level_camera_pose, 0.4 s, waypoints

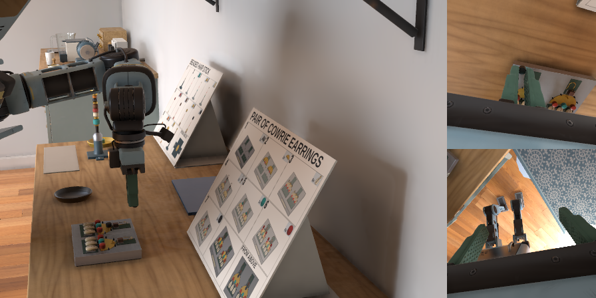R -459 277 1005, 0 100 0, -25 0 -97, 110. L -204 460 1326, 0 100 0, 25 0 -97, 10. Base. Camera 530, 0 26 97, 100 2 0
R385569501500600500475500403110 L449615582500600500525500403010 B500500500

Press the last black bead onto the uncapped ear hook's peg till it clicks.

L443618556500600500525500403000
